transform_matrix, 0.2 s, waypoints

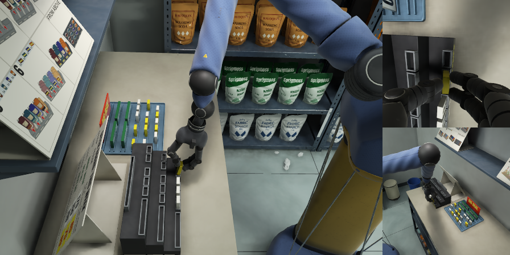R 207 -747 90, 17 -19 -97, -32 92 -24, 8, tips 0 -16 176, 15 14 178, -15 14 178. Base. Camera 947 -507 1037, -69 -20 -70, -32 95 5
matrix: -0.932 -0.323 0.166 0.207 -0.352 0.917 -0.191 -0.747 -0.091 -0.236 -0.967 0.090; gripper: 0.008; thumb: 0.000 -0.016 0.176; index: 0.015 0.014 0.178; middle: -0.015 0.014 0.178
base: 0.000 0.000 0.000

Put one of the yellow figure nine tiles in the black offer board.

matrix: -0.938 -0.346 0.037 0.216 -0.347 0.936 -0.051 -0.756 -0.017 -0.061 -0.998 0.082; gripper: 0.000; thumb: 0.000 -0.010 0.174; index: 0.015 0.009 0.176; middle: -0.015 0.009 0.176
